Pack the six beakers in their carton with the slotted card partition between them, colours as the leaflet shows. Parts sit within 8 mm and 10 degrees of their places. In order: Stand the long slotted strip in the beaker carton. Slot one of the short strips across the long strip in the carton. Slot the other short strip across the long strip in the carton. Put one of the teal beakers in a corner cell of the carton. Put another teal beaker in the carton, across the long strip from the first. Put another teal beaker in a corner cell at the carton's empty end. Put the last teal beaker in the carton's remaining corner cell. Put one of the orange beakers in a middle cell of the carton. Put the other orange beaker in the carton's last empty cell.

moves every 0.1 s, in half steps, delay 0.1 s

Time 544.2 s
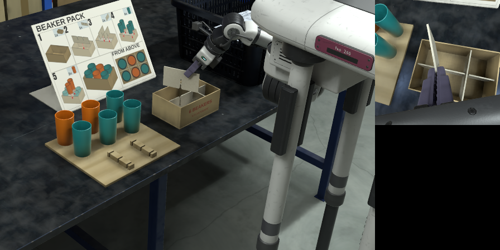C531 R517728699446582518532500595002e633711685

R504530502500506500500
R500522500500512500500
R498514498500522500500
R498506496500530500500
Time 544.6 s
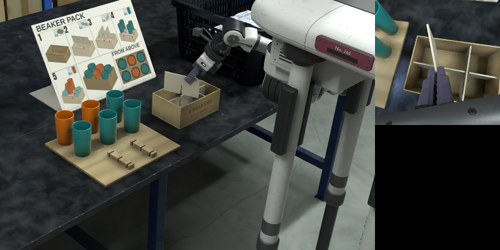C531 R517734700447582520536500593002e634714683

R498504494502534500500
R498506494502534500500
R498508496500532500500
R498512496500526500500
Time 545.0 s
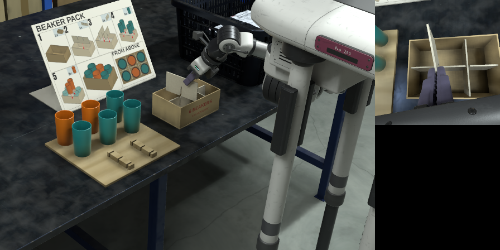C531 R517735699453582533556500583002e631714686

R496520496500516500500
R498526498500508500500
R498528498
R498530496
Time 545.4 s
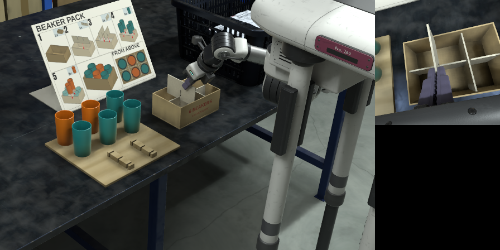C531 R516739698458582539567500574002e627716687

R498530496
R498528500
R500532500
R502536500
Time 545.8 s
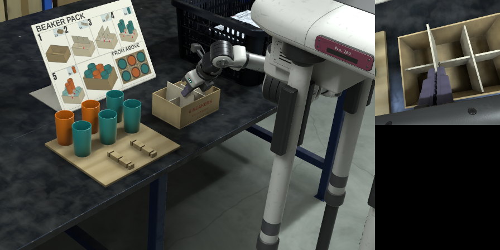C531 R516745698458582539567500574002e628719686

R500530500
R500522500
R500512500
hold
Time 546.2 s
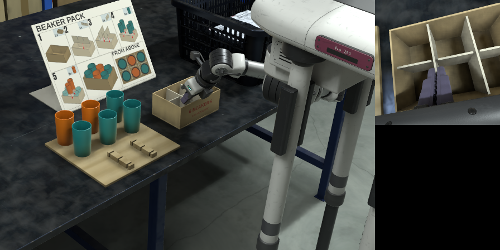C531 R516752698458582539567500574002e629722684

hold
R500500500500500500512
hold
hold
hold
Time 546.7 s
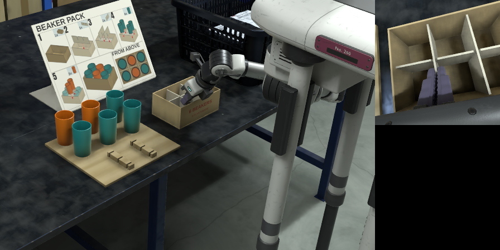C531 R516752698458582539567500574010e629722684

hold
hold
R496478506
R490452510500500500503
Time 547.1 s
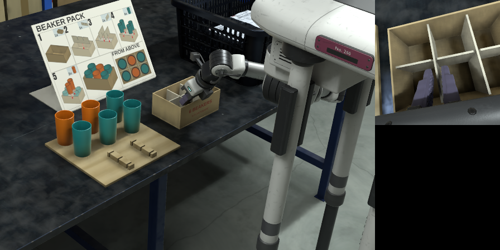C531 R516752698458582539567500574014e629722684

R484426504
R476412493500496500515
R453422471502492502500
R433444452502488504529
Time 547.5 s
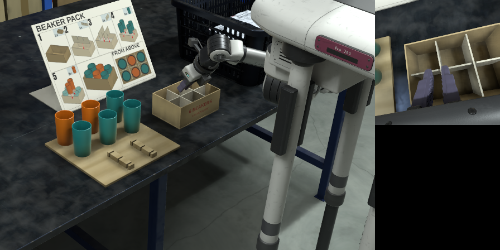C531 R513738698457582538566500575015e623715690

R420468436502484504500
R418484428504482506516
R420490424504482506500
R426494422502482506510
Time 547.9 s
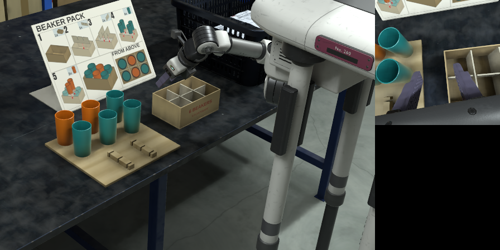C531 R497730686451580535558500581057e605710699

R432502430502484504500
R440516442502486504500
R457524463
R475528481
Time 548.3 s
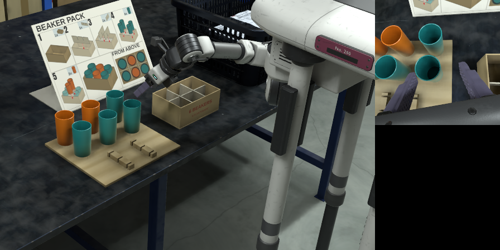C531 R483730671445578531548500588067e586709703

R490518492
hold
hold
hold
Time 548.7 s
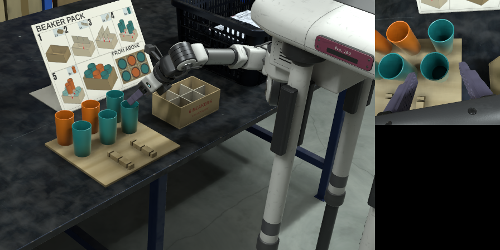C531 R479734668444577530547500588067e583711702

hold
R496500500500510500496
R490500498500524500500
R486500496500532500500
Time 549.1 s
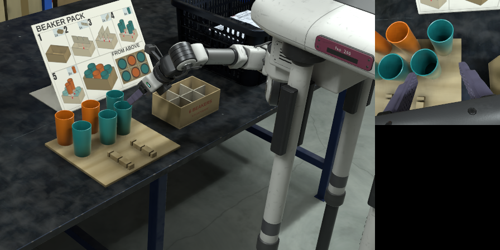C531 R479734669445577532550500587067e581711702

R486500496500534500500e432478500
R486500496500536500500e432460502
R486500498500536500500e434452500
R488502496500536500500e436452496
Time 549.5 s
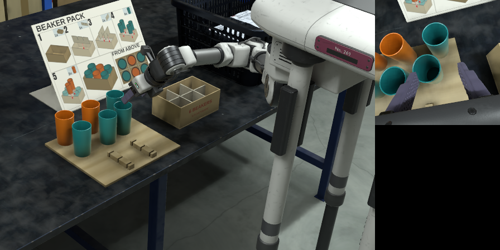C531 R476734668455577544570500572063e568707702

R488502496500536500500e440454494
R488500494500534500500e436456486
R488500494500534500500e442460486
R488500494500536500500e444460484
